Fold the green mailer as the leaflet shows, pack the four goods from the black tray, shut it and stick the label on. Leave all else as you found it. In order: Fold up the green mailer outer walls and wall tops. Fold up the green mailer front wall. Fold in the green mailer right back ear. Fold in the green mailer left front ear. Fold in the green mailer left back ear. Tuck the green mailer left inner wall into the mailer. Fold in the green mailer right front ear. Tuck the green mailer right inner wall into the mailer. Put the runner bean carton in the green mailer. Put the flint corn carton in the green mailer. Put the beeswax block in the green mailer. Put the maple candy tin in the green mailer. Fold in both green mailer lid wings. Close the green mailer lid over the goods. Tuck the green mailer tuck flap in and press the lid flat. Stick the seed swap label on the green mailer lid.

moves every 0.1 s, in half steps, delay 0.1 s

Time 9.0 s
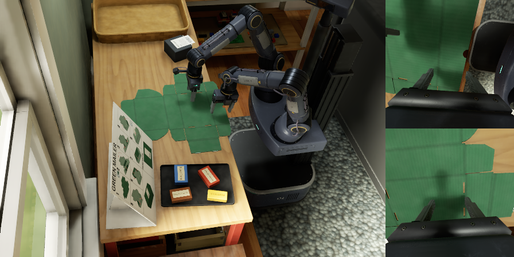C549 R523844598497600500481500598081e585756641 L559847577489599498597511521080e617752531

R513544487
R504540499e493508484
R502528502
hold
R500516500
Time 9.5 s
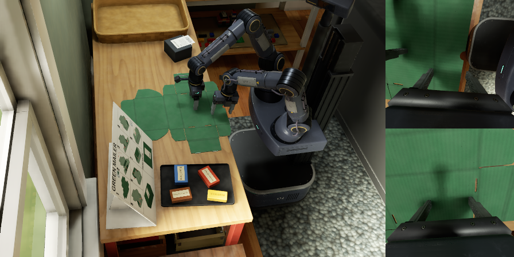C549 R526851595499600500481500598092e583758636 L559849578490599498598510519080e615753532

hold
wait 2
R501520504504500501500 L496508499
R499524504506500501500 L490512498500502500500
L486510497
R501524506 L486504497
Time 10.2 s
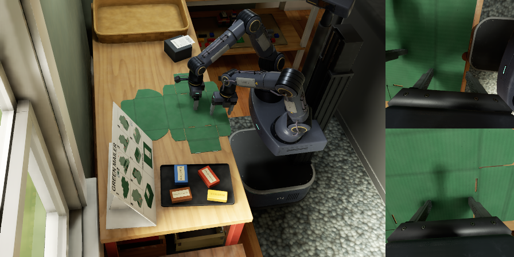C549 R526851595500600500480500598091e583758636 L558851577490599498598510518080e613754532

R505524507 L486502497
R508524508 L488500497
L488498497
L490492498
R511526506 L490484500
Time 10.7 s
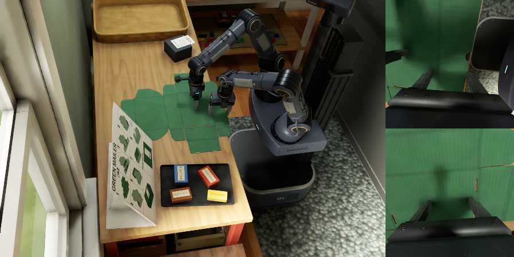C549 R526851595499600500481500598091e583758636 L556851577492600498598509518082e611755532

L490478500
L486474499
L484468499
L480466498
L476468497501498506500
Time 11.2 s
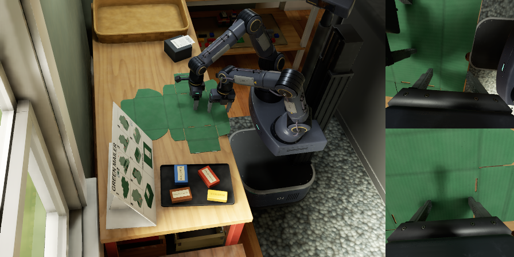C549 R526851595498600500481500598091e583758636 L555845577492600498598508518082e613754532

L471466500506498511500
L465466502511498517500
R509524506 L456466503513498523500
R507522506 L453468500513498525500
L448474495515496526500
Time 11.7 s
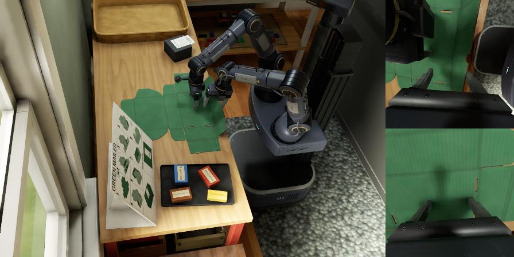C549 R526851595498600500481500598091e583758636 L547836576481598505597517520081e617753530

L445484490516496522500
L441500487514496519500
L443516488513498515500
L459530489510498510500
L475542492
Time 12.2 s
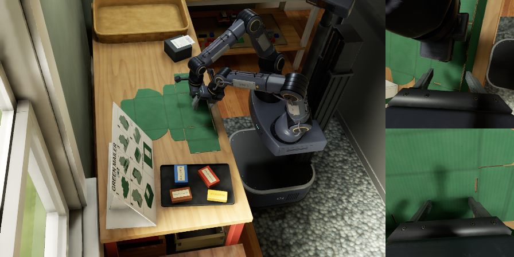C549 R526851595499600500481500598091e583758636 L533835574467593517593529525080e617754527

L486544497502500502500
R505516507506500499471 L492540498
R495492511504500499500 L498530500
R484468519500500498500
R460458534496500499500
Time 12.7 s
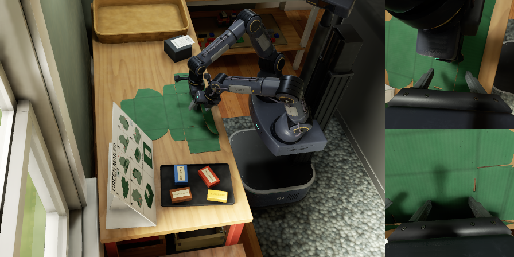C549 R525849596500600501481499598091e583758636 L531840573466592519592529526079e613756526

R442470549494500499500
R429486562496500499500 L500522498
R424494567496500499500
R427504564496500499500
R434512557496500499500
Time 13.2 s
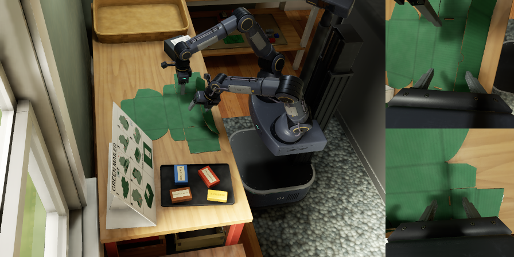C549 R508843611501600496481504598062e577761643 L530840573466592519592528526079e612756526

R446526539
R460536524
R479528512
hold
R500502500500500502500
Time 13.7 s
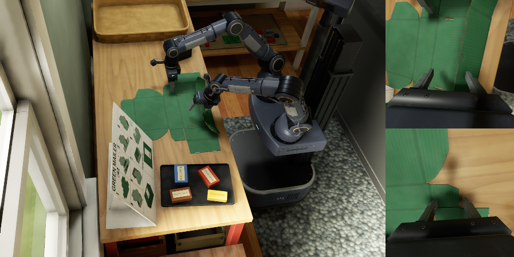C549 R497849619502600495481505598062e567768645 L530841573466592519592529526079e612756526

hold
hold
hold
hold
hold
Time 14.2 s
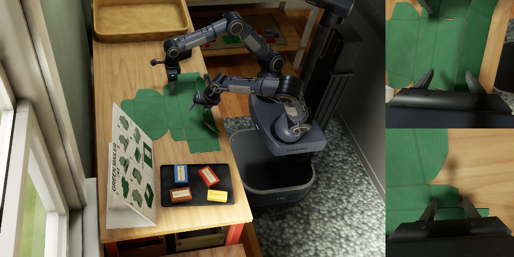C549 R497849619501600495481505598062e567768645 L530841573466592519592529526079e612756526

R502502500
hold
R502502498
hold
R502502500
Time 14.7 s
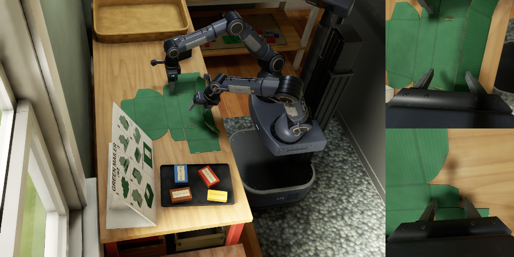C549 R497849619501600495481505598062e568768645 L530841573466592519592529526079e612756526

R502504500
R502510500
R505514497500502500500
R506512493
R505506489
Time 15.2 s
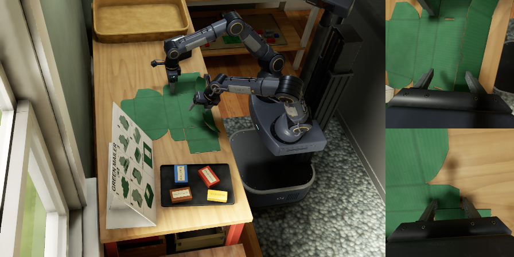C549 R497851619501600495482505598063e567768645 L530841573466592519592529526079e612756526

R503506484
R504506482
R503502486
R504500491
R504492493
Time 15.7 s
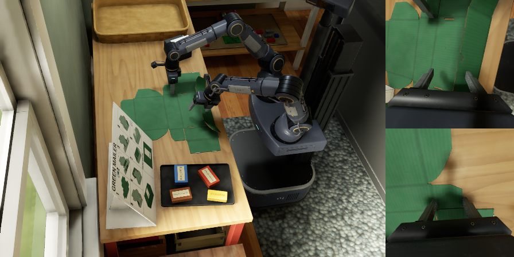C549 R497851617501600496482504598064e567769644 L530841573466592519592529525079e612756526

R504484491
R505478489
R505474485
R506468481
R508466475
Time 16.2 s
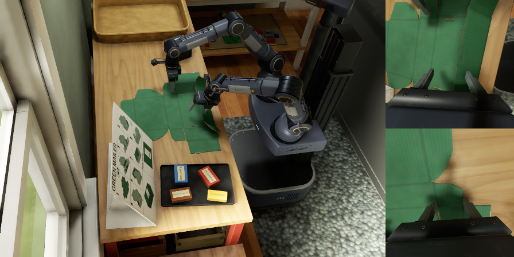C549 R497846616500600496482504598064e568768644 L530841573466592519592529525079e612756526

R509464467
R511464461
R513468450
R515476442
R517490432
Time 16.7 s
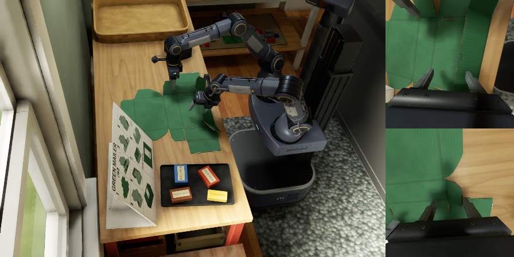C549 R499835608500600496482504598063e570766640 L530841573466592519592529525079e612756526

R518504428
R518524428491500496500
R514544436485500495500
R512560455484500497500
R508570475486500497492
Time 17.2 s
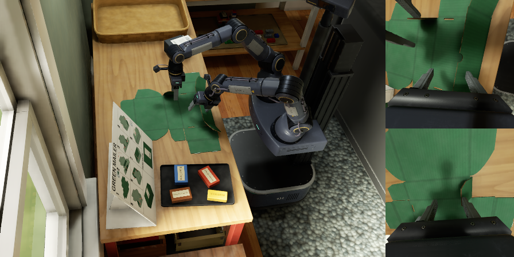C549 R502837589502600490482510598062e570769633 L530841573466592519592529526079e612756526

R504550482486500497492
R504534493
R500502510505500495500
R498474526517498487500
R493462558525498481492
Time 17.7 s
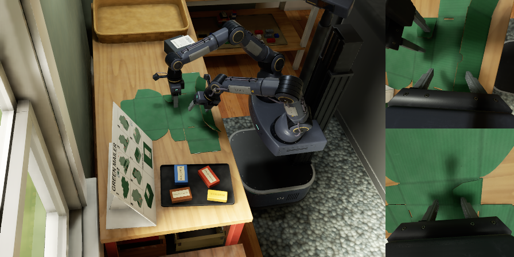C549 R503845589506599488483513598054e567772633 L530841573466592519592529525079e612756526

R494466583527498479500
R496474583521498480500
R498486563510500484500
R499494541505500489500
R500498520501500496492
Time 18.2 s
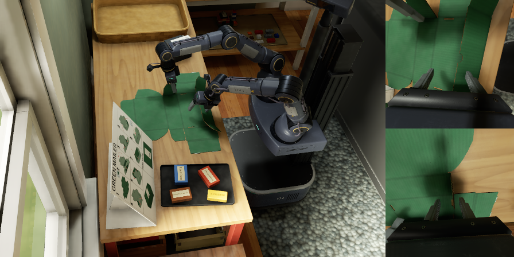C549 R501838607523597504482500598046e561779633 L530841573466592519592529525079e612756526

hold
R502502502500500500492
hold
R502502500500500500492
hold
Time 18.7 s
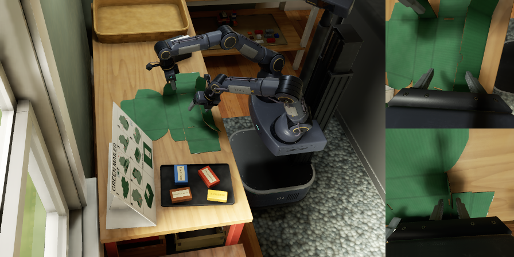C549 R501838608524597504482500598024e560780634 L530841573466592519592529525079e612756526

R502502500500500500492
hold
R502502500500500500494
hold
R502500500500500500497
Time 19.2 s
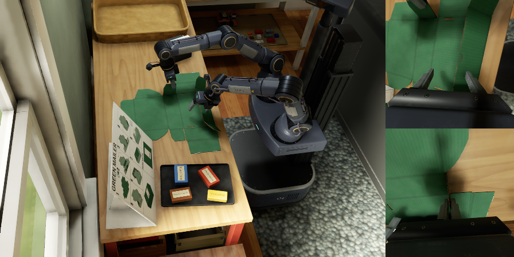C549 R501838608524597504482500598006e560780634 L530841573466592519592529525079e612756526

hold
hold
hold
R503500503500500508497
R510500502497500524500
R516498501494500538500
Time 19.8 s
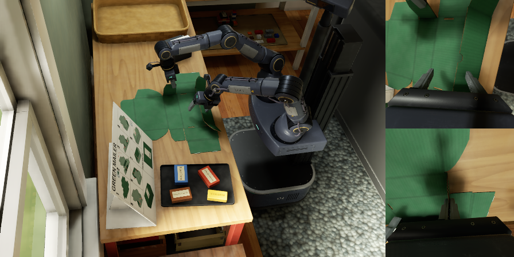C549 R501838608522597503482501598002e561778635 L530841573466592519592529525079e612756526

R520500504494500546500
R525502506490500553500
R529504508490500557500
R531508509489500559500
R533514507489498551500
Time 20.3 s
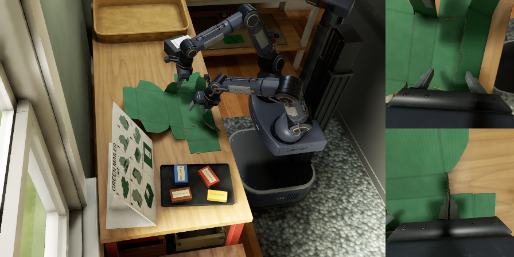C549 R507837609478597496482500598002e585755646 L530841573466592519592529525079e612756526

R538520506
R538528504500498500500
R538540502506498483500
R536548504506498475500
R530552503506496475500
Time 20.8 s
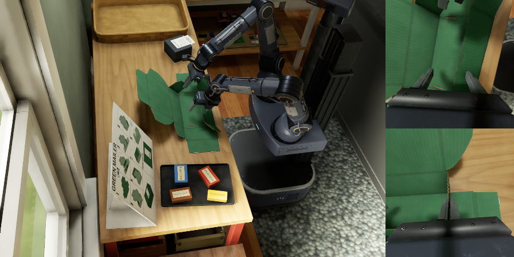C549 R514840611456590493483500599003e597749650 L531841573467592518593528525080e612756526

R526554502505496477500
R520558500504496480500
R511550498 L500508500
R505538497 L504492499501502496500
L515478499503504488500
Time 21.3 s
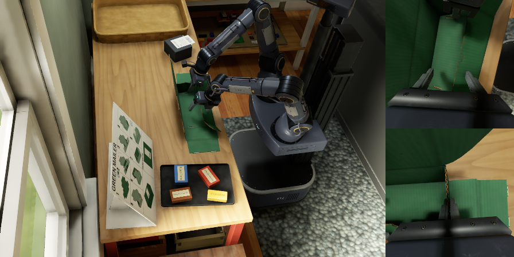C549 R520849612468594494483500598003e594750649 L531841573466592518592529525080e612756526

L530472504503504484500
L543478511503504484500
L554490514503504486500
L549502511502504492500
L529504506501502496500
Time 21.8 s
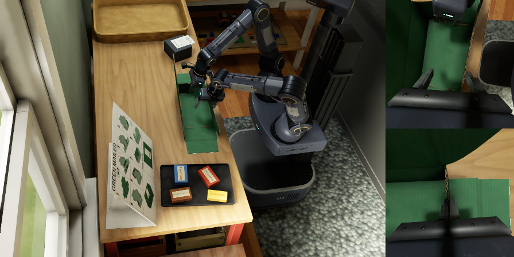C549 R520850611468595494482500598002e593751649 L540836575480595522596515522080e616755525

hold
L502502500
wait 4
L502502500
hold
hold
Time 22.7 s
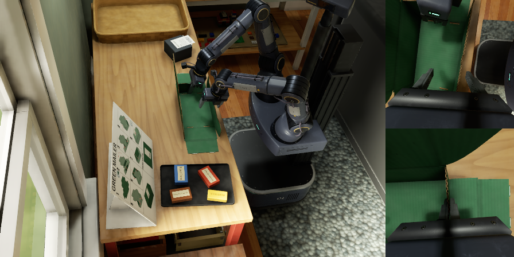C549 R520850611468595494482500598002e593751649 L544836575482596522597514522080e617755524

R503522503 L527474471501506494490
R505524503 L556450441502510490500
L582458432502508490500
R507524504 L600482438502506492500
L600506444
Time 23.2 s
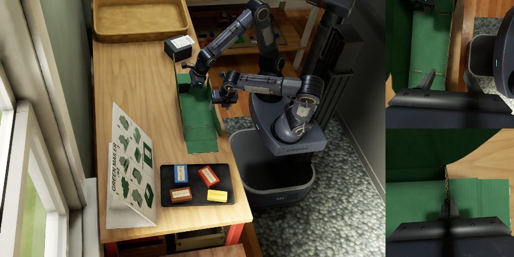C549 R520850611468595494482501598002e593751649 L557828564488596525598508517070e630752522

L589526450499502496500
L560556458
L526578465
L479558456500500498500
L444520449
